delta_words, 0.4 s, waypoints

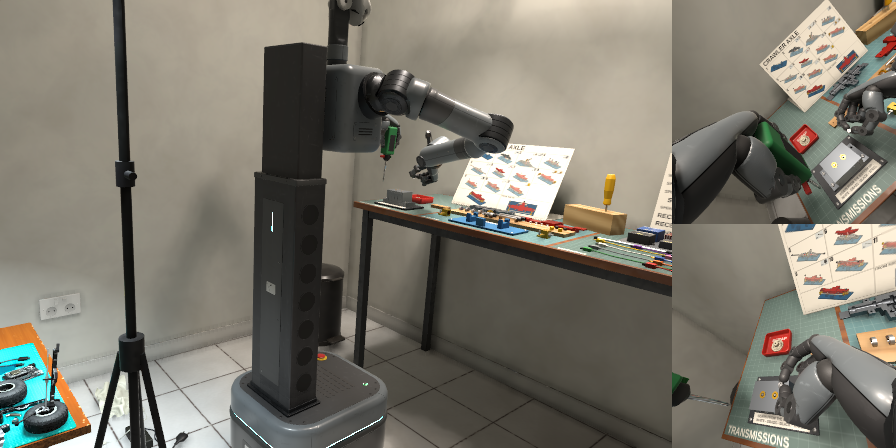R 311 214 1921, -68 50 53, 73 39 56, 0, tips 16 35 108, 24 53 109, 6 45 65, -13 42 58. L 215 95 2002, 0 100 1, -86 0 -51, 35, tips 18 -18 123, 26 -70 124, 6 -69 125, -16 -87 121. Base. Camera 1135, 1 21 98, 100 -5 0

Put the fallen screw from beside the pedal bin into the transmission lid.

R right 7 down 51 away 8 tipnear 1 cw 7 tipleft 1t502505498i500497498m500500500r500500501 L up 1 close 15t504463488i498524492m500514495r500500500 B500500500
